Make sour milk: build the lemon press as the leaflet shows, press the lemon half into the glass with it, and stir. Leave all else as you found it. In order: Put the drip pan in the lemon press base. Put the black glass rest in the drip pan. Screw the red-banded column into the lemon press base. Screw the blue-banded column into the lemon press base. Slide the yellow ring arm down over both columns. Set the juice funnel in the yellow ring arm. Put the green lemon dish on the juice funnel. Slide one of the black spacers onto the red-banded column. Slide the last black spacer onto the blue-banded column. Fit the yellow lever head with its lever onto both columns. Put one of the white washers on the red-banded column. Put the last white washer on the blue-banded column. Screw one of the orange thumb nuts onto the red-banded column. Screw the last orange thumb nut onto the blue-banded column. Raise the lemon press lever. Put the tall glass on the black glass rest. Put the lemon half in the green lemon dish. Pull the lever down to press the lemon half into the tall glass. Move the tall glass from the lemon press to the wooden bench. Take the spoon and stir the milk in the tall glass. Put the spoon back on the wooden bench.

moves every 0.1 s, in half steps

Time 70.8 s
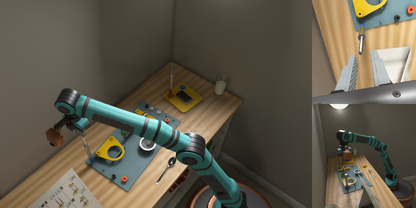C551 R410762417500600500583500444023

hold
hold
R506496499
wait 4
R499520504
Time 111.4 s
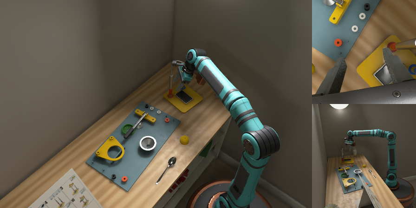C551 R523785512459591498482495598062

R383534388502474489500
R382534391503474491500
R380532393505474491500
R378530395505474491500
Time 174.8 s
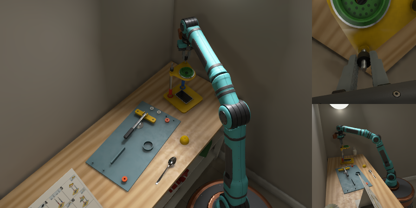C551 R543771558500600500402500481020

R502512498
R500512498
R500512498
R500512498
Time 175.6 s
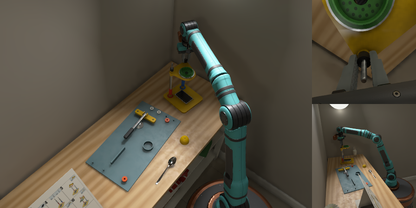C551 R543776558500600500402500481020

R500500498
hold
hold
R500498498500500500514
hold
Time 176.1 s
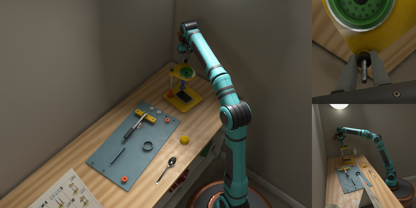C551 R543776558500600500402500481033

R500498498
hold
R500484498
R500462498
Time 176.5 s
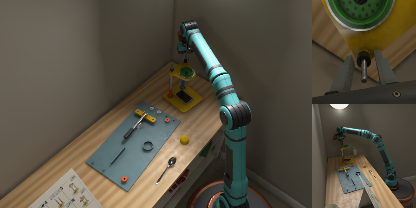C551 R543776558500600500402500481034

R499434494500500500496
R498410488
R493404469504504499500
R482410440508510497500
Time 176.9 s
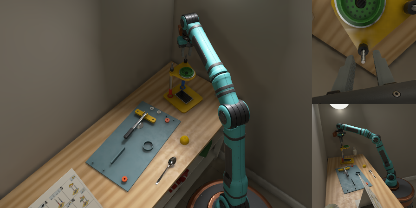C551 R542762556500600501402500482030

R466436407511520496500
R447468379514530498500
R430504366516538499500
R420532366514542500500
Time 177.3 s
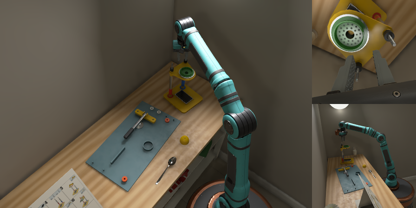C551 R533758537503600508400503500030

R413552371510542500500
R408564378507540503500
R403570385505538503500
R398574390503536506500
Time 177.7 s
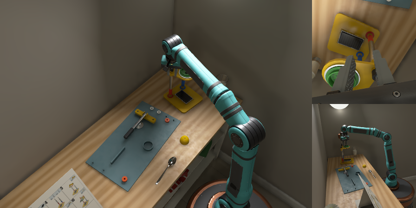C551 R518768517504599512403501523030

R395580396501536506500
R392584403497534507500
R391590409495534505500
R388594416493532505500
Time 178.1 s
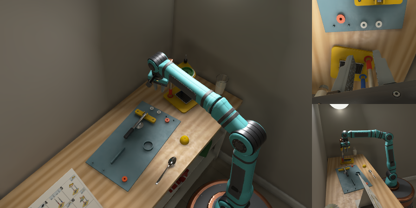C551 R499783501504599511409499542030

R389600424491530506500
R390604430489526506500
R400610438489520506500
R410616451490512504500
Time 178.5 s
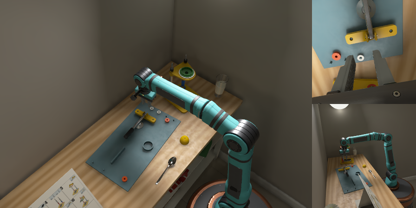C551 R481801489503600505416500555030

R431612463492506503500
R456594479
R480566489
R495534495498500502500
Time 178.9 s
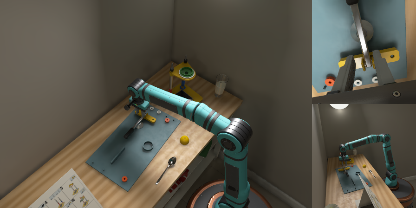C551 R474817485502600502417500556030

hold
hold
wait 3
R504496501
R505496503
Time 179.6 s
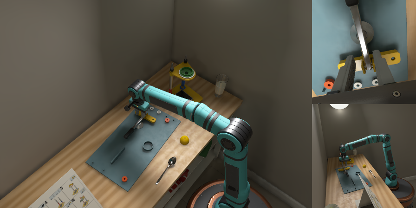C551 R474817485501600502417500556030

hold
hold
hold
R504516499
R504534499
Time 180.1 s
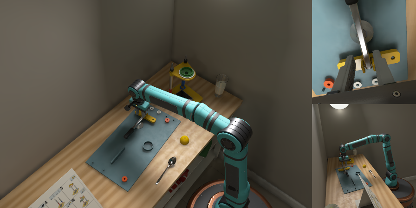C551 R474818486501600502417500556030

R504552499
R504554499
R504548499
R504538499
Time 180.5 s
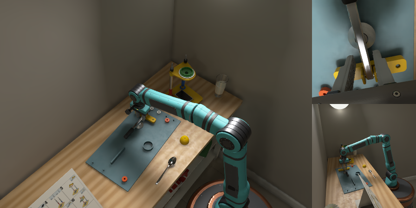C551 R474827486501600502417500556030

R502522500
hold
hold
hold
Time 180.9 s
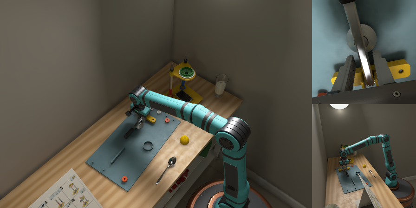C551 R474830486501600502417500556030

R502498500500500500470
hold
hold
hold
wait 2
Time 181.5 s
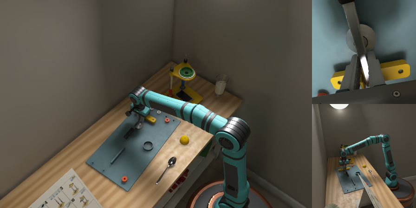C551 R474830486501600502417500556013

R502474500
R504450499
R509418503502500502500
R517396507502498502500
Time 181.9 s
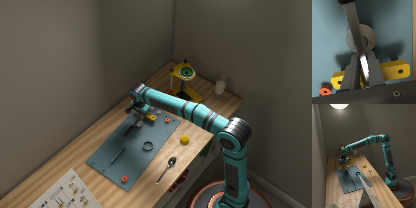C551 R474822486501600502417500556013

R532374521507492503500
R548360532509486503500
R564352544511478504500
R572352550513470504500
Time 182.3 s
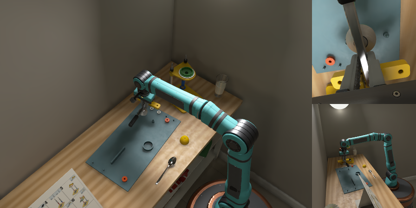C551 R482800492499600507413496549013

R579354557514466502500
R582360563514462500500
R587364568512460500500
R590370572512458498500
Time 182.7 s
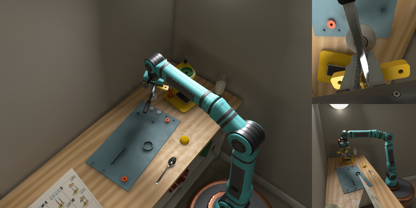C551 R495777502496599513404493527013

R595376577510456496500
R598384583507452495500
R603396590503448493500
R606406595501444492500
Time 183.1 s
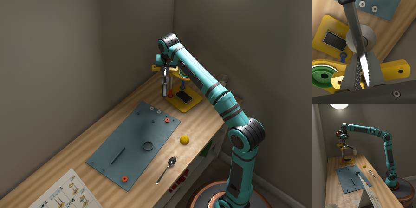C551 R511758517495599515400495499013

R609422603494438489500
R610442607489432486500
R606474609483426487500
R597502603482424487500
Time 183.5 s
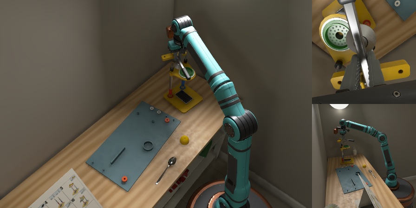C551 R529750535497600507408500460013

R573522579484432491500
R545532549489446494500
R520524521493468497500
R507512505
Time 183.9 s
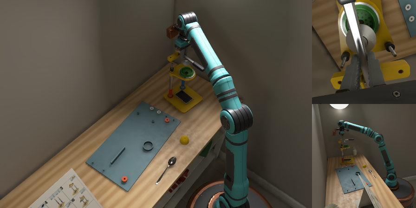C551 R537755543500600500424500435013

hold
hold
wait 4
R497496496
R497496494
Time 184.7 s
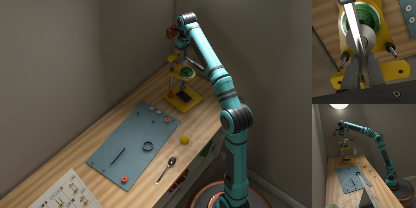C551 R537755544500600500424500435013

hold
hold
hold
hold
R503496495
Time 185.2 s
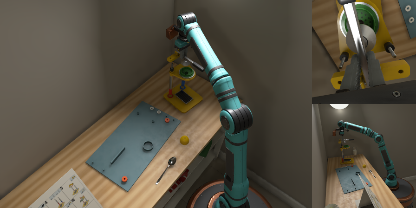C551 R536755543500600500424500435013

R505498493
R507500491
R508502488
R508502488
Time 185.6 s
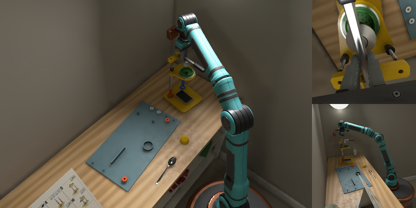C551 R537756542500600500424500435013

R508502488
R508500488
R508500488
R508502490
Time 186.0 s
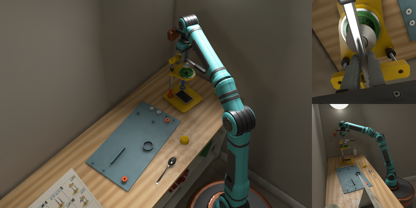C551 R539757541500600500424500435013

R505506493
R504508497
R502508498
R502508498
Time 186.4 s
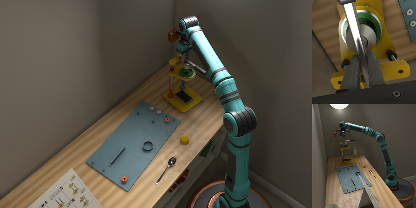C551 R539759540500600500424500435013

R500508498
R500508498
R500508498
R501508496
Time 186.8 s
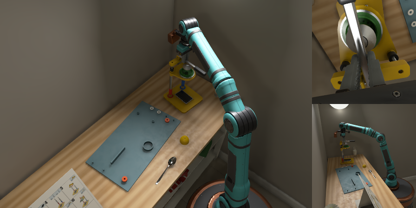C551 R539761541500600500424500435013

R501510496
R501510496
R500510498
R500508498
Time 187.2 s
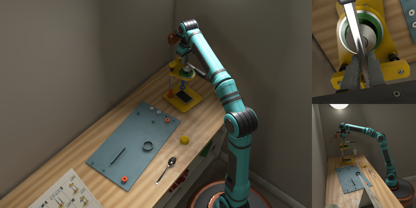C551 R539763540500600500424500435013

R500508498
R502508498
R502508498
R502510498
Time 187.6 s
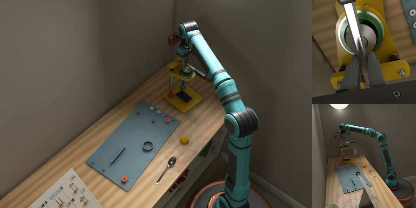C551 R539766540500600500424500435013

R500510498
R500510498
R500508498
R500506498
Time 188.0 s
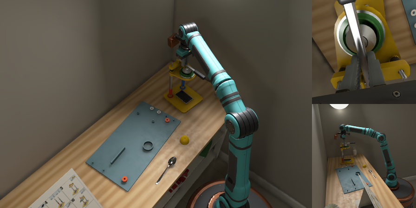C551 R539768541500600500424500435013

hold
hold
R501498496
hold
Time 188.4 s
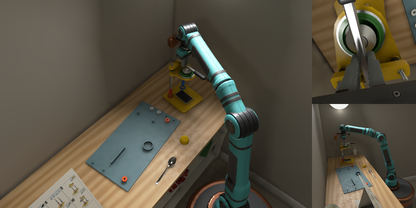C551 R539768540500600500424500435013

hold
R502498498500500500513
hold
hold
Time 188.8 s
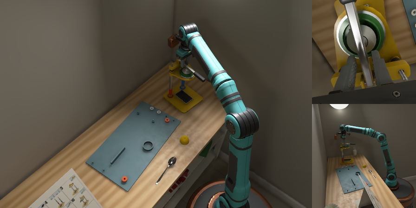C551 R539768540500600500424500435026

R500498498
R500494498
R500474498
R499452496500498500514
R494434489502498498500
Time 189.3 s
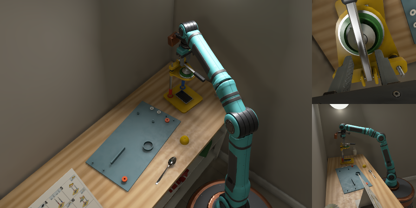C551 R539764540500600500425500434040

R486434476503496495500
R469464451508492490500
R451504427512488486500
R436550412514488485500
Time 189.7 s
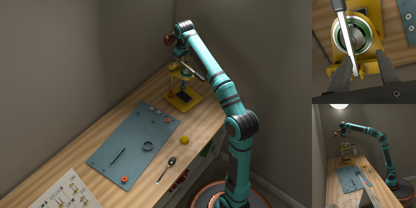C551 R534760532505600505428507431040

R425584409512486486500
R424608414508488490500
R425622420505488493500
R427632427500488498500
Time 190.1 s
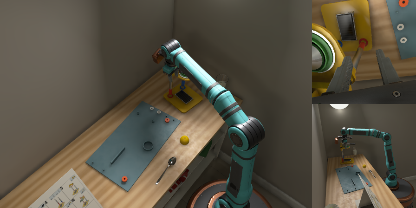C551 R521778518511599511434515427040

R430638433496488503500
R431642443491488508500
R434644448490488510500
R438644456486488513500
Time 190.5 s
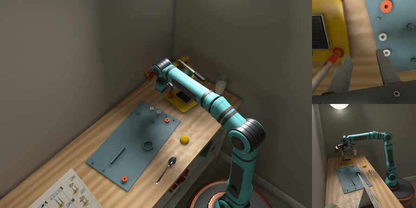C551 R509802509507600507439510421040

R443638465486490515500
R457616475488490512500
R471588483492492510500
R486552490
